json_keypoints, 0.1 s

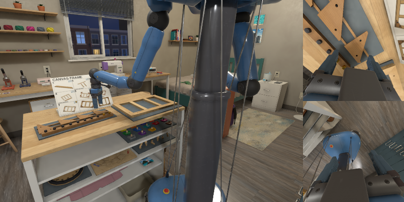R 235 -205 115, 0 0 -100, 0 -100 0, 94. L 327 614 89, 0 0 -100, 98 -18 0, 82. Base. Camera -805 353 472, 94 -11 -31, -12 -99 -1
{"right": {"points": [235.1, -205.4, 234.6, 235.1, -148.6, 114.6, 234.7, -262.2, 114.6]}, "left": {"points": [326.3, 613.5, 208.9, 376.6, 604.7, 89.0, 276.5, 623.1, 88.7]}, "base": [0.0, 0.0, 0.000]}

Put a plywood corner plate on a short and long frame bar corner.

{"right": {"points": [235.0, -205.1, 234.7, 235.1, -148.4, 114.7, 234.6, -261.9, 114.7]}, "left": {"points": [327.4, 615.1, 184.5, 377.7, 606.1, 64.6, 277.6, 624.6, 64.5]}, "base": [-0.1, 0.0, 0.000]}
